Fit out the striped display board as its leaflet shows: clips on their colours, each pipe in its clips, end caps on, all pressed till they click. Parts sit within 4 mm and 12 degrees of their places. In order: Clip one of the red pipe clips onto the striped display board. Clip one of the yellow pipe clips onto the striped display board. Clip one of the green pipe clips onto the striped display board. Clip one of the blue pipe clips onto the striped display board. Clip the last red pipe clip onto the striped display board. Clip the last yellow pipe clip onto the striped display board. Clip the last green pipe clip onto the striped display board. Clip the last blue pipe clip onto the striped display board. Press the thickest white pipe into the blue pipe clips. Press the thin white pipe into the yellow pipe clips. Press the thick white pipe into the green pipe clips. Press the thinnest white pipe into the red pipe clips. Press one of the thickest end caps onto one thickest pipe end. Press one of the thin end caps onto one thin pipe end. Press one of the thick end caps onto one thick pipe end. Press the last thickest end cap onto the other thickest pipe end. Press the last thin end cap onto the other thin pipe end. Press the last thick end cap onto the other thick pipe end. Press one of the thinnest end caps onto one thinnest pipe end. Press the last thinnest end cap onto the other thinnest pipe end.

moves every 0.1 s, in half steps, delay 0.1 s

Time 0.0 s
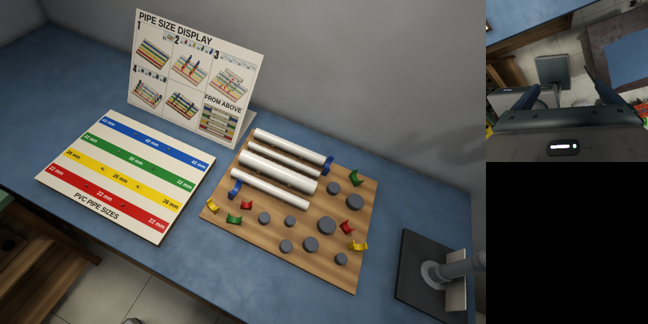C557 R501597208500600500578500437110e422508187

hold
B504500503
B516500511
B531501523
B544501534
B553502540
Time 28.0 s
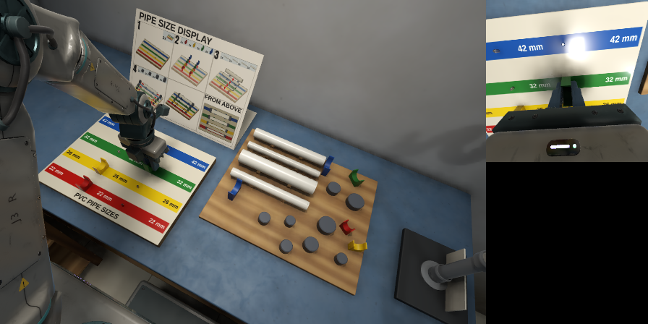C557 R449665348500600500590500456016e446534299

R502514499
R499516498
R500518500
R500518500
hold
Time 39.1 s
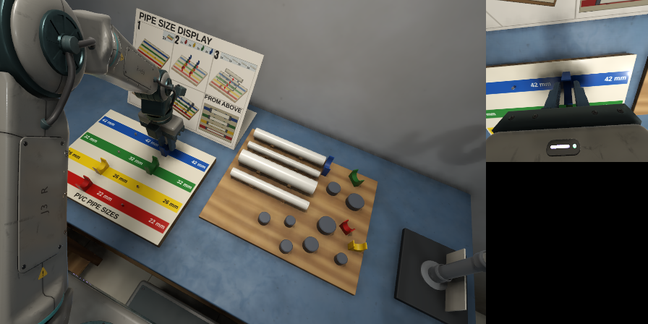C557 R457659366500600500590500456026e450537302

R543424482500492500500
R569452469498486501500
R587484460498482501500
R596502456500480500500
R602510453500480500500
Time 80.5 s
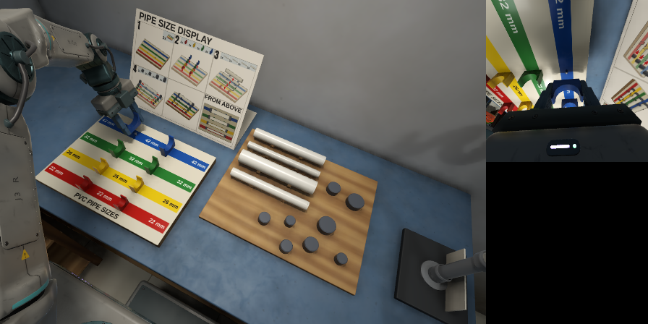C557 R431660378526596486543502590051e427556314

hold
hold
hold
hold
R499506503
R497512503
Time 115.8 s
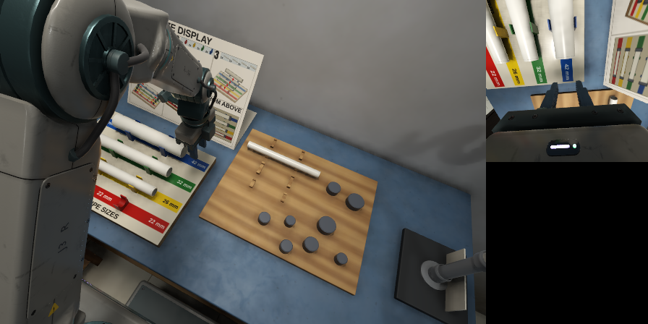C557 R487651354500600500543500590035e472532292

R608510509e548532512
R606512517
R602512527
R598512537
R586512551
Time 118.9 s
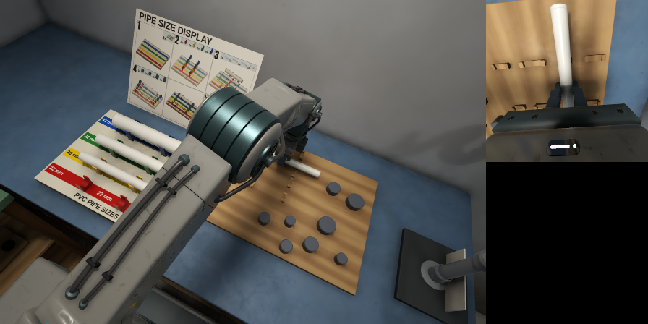C557 R545669363500600500544500590021e503565301

R495412493
R491432484
R483460475
R457484464
R425494455e454434478
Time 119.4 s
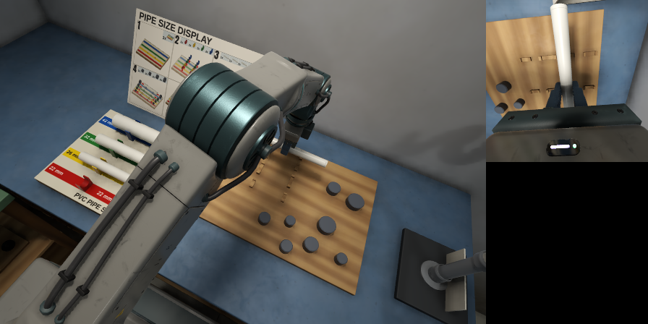C557 R542651359500600500544500590021e497549294

R404496455
R396498463
R393498466
R390498470
R389498472
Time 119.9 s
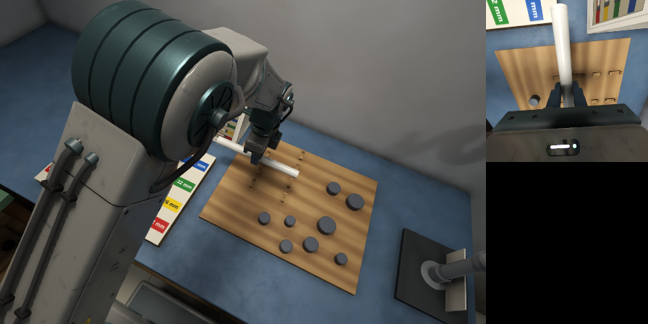C557 R516650348500600500544500590021e482534288

R390498474
R391498476
R391498476
R390498474
R390498474
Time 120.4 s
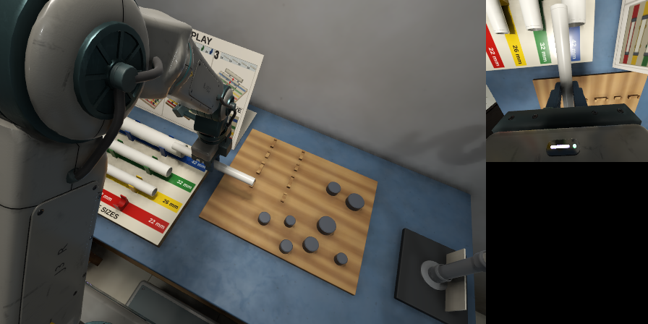C557 R486650341500600500544500590021e468525284

R388498475
R389498477
R390500474
R390500474
R390498474
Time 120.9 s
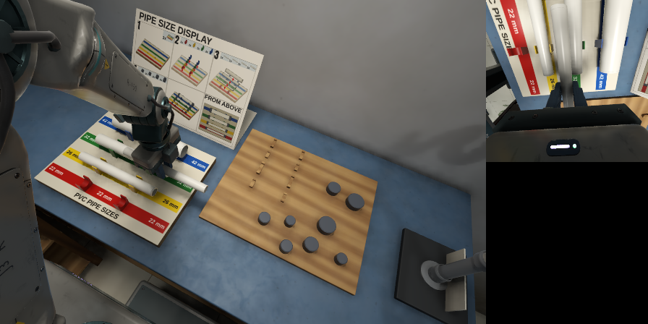C557 R459650335500600500544500590021e456521281

R390498474
R390498474
R392502475
R412518480e450506505
R436534486e456514520
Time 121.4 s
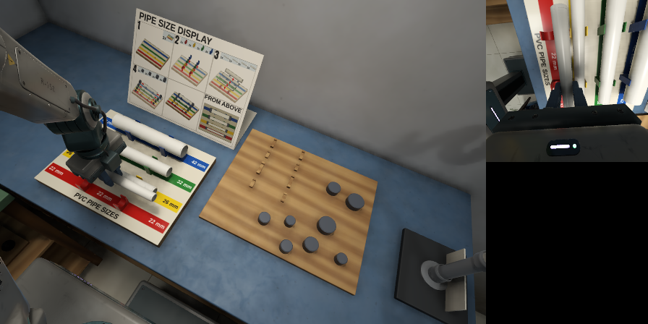C557 R430649328500600500543500590021e443519278

R465542493e473518529
R488540496e486518530
R499524498e495512519
Re498504505
hold
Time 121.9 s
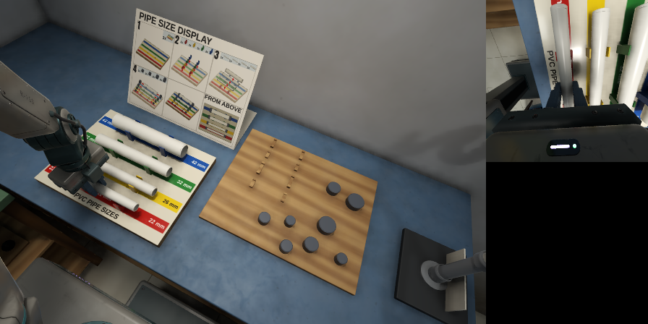C557 R421659326500600500544501590021e436523284

hold
R502510499
R502520499
R502524499
R502520499
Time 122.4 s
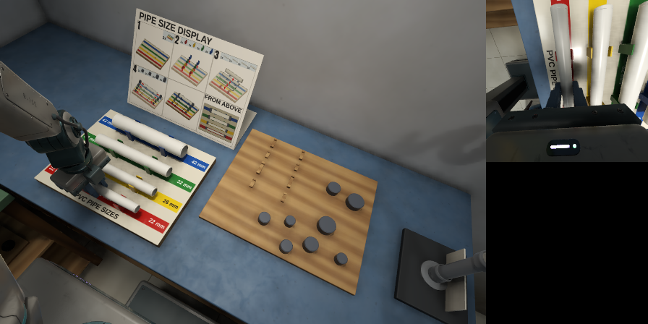C557 R421661325500600500544501590021e435525286

R502518499
R500518500
R500516500
R500516500
R500518500
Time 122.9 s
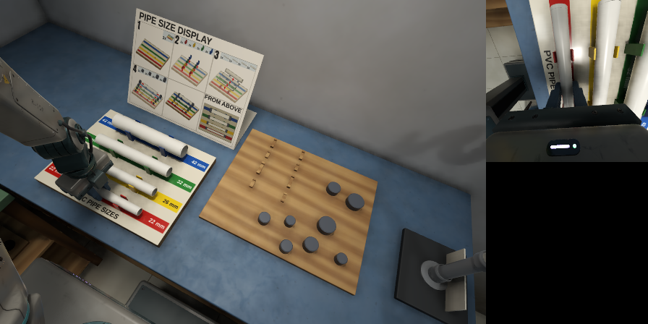C557 R421665325500600500543500590021e434527289

R500516500
R500506500
R500496500
hold
R498494501
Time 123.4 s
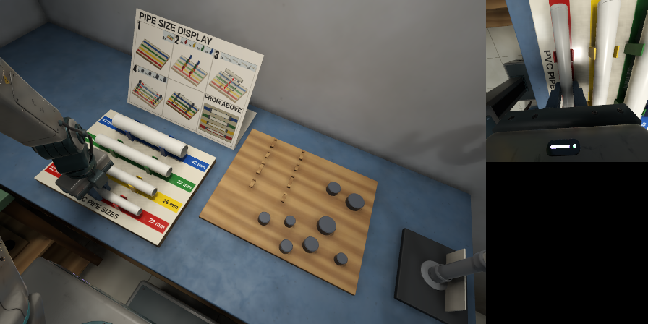C557 R421665325500600500543500590021e435527289

hold
hold
R500500500
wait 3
R500500500500500500510
hold
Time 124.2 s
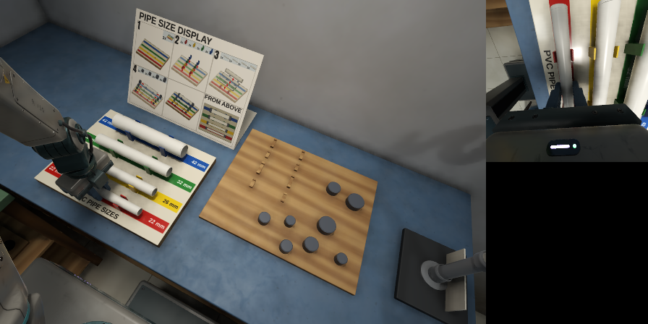C557 R421665325500600500543500590031e435527289

hold
hold
R500490500
R502466499
R510444498499500498500
R533438495498502494500
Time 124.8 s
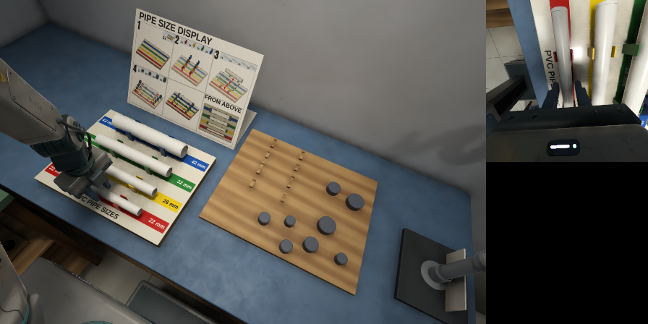C557 R421660325500600500544500590031e436523284

R560450494496502491500
R589474491494502490500
R608496490492504486530
R615506489491504484500
R614508488491504484500
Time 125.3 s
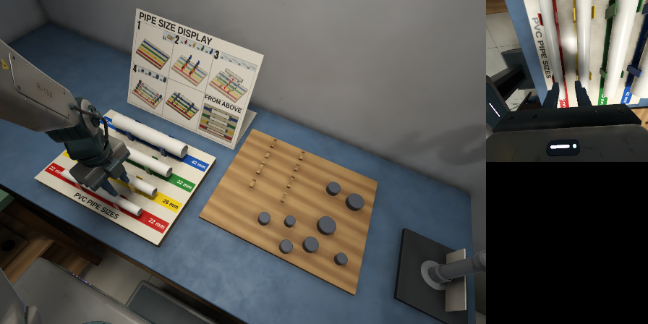C557 R439652324508600496545500589032e442519279

R614508488493504483500
R616508487493504483500
R614508488491504484500
R614508488491504484500
R614508488491504484500e515518526
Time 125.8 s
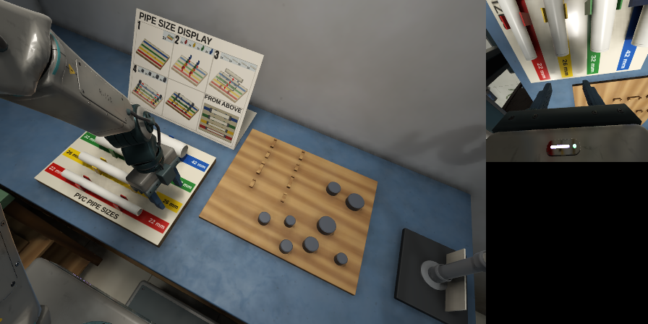C557 R470654320521597488549500587061e448522283

R614506488491504484500
R613506490491502484500
R615506489491502484500
R614506488491504484500
R614506488491504484500
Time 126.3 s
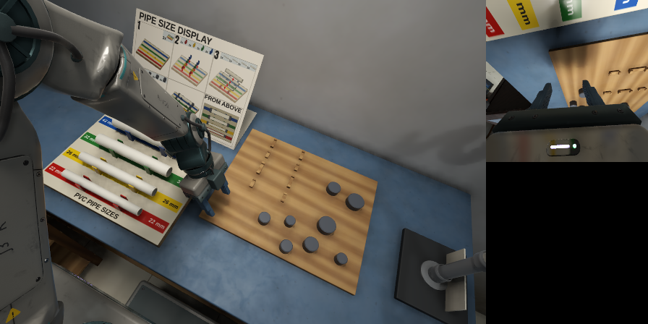C557 R501656317534592479551501586061e455527290

R612506488491504484500
R612506488491504484500
R612506488491502484500
R612506488492502486500
R612506488492504486500
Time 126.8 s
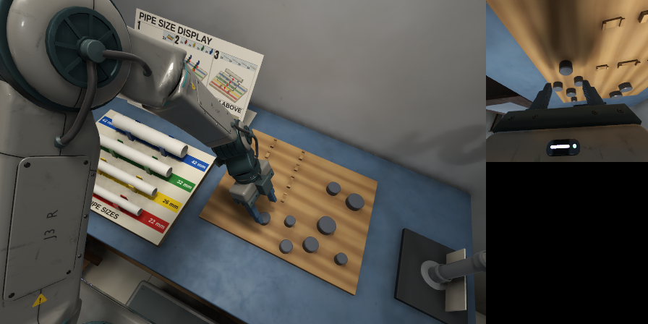C557 R534658314546583469555501584061e467539301

R612506488491504484500e538552534
R612506488491504484500e537554532
R606504491492502486500
R596504491493502488500
R575508493494502490500
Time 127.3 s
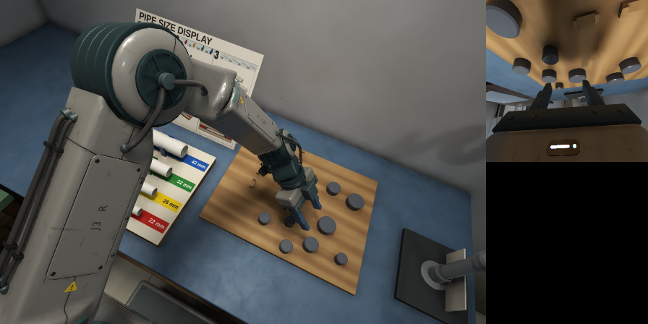C557 R564660311554574461558500582061e479553307

R544518497495500493500
R520520501498500496500
R504512500
R500504500
hold
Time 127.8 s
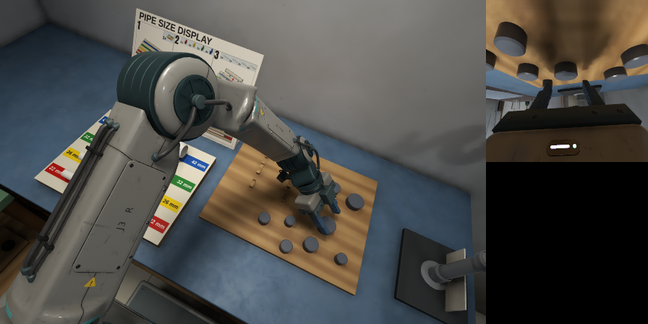C557 R572663310557571459559500581061e483559310

R500500500
R500506500
R501522497
R504536498
R502536499
R500526500
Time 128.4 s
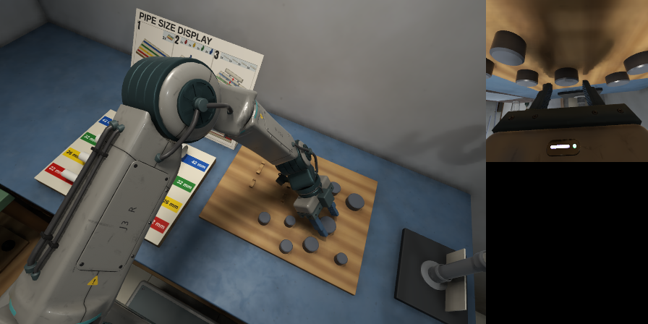C557 R573668310557571458559500581061e484563312

R500512500
hold
hold
R500500500500500500460
R500500500500500500460
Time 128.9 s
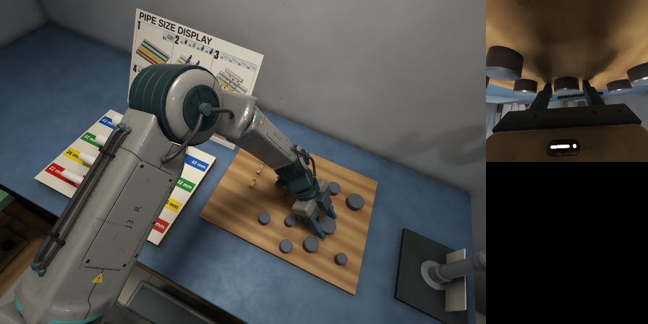C557 R573671310557571459559500581061e484564312

R500500500500500500460
R500500500500500500490
R500490500500500500490
R498470501500500500490
R493450503502500504500
R478440509506498508500
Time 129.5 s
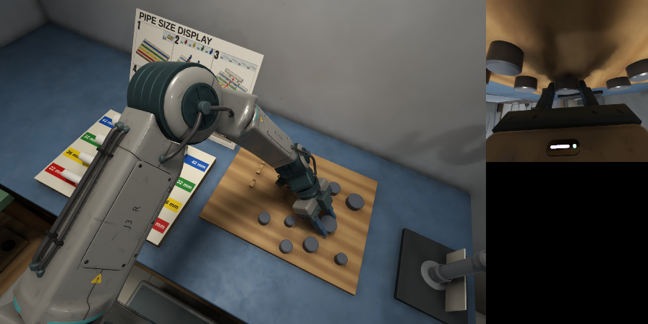C557 R573668310557571459559500581047e483562311

R461448516511498515500
R442472526516498524500
R430496535520496528500
R425506538521496530500
R421506539520496533500
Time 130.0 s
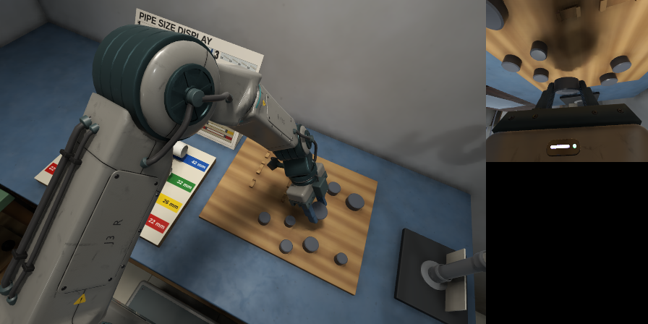C557 R559658317544585471556500583047e484543298

R421506539520496533500
R422506541522496532500
R421506539522496532500
R421504539521496535500
R421504539521496535500
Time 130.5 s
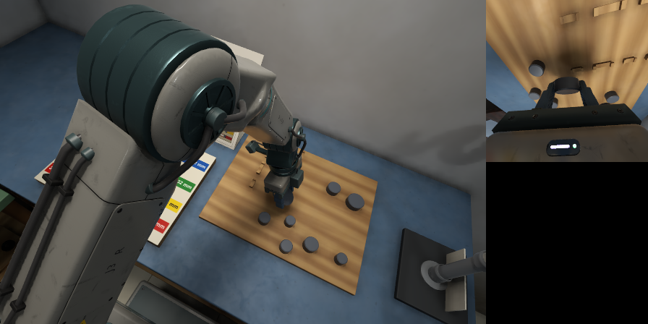C557 R539659326521597487553500585047e488537289

R419504540520496533500
R419504540520496533500
R419502540521496535500
R420502537519496535500
R420502537518496534500
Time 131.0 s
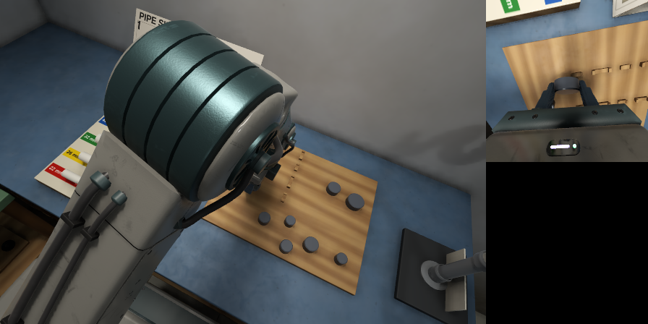C557 R516660338488599507550500587047e498537279

R419502540518496534500e539522484
R421500539519496535500e542528487
R420500537519496535500
R420500537518496534500
R420498537518496534500
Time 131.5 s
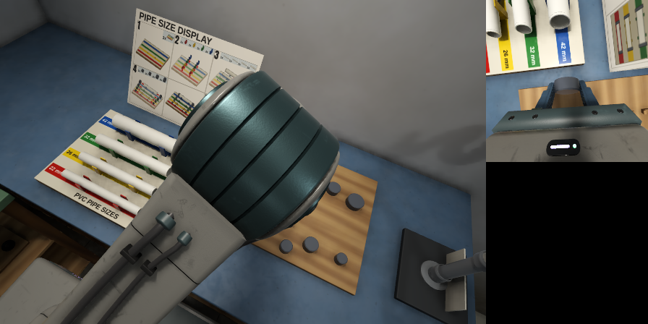C557 R494659348458588522546500589047e509544276

R426498535517496532500
R439498530514496529500
R453502524512498523500
R471514514506500515500
R487520505503500507500
